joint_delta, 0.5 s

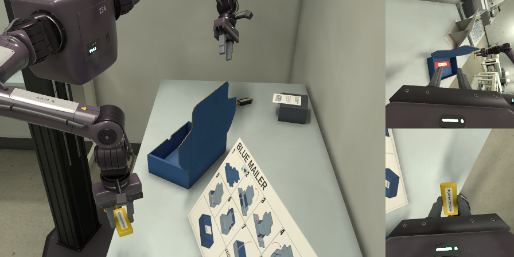R joints 103 74 -120 104 -72 -1 -17, 422 -395 944, 1 0 -100, -70 -71 0, 35. L joints 101 93 -100 107 -55 44 -75, 453 307 1122, 25 -78 -58, -35 -63 70, 36. Torso joints 803. Base. Camera 869 -1000 1702, -32 77 -55, 92 38 0

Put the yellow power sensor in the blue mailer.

R550487490763458461454465 L501498501498499500501500 T499 B500500500
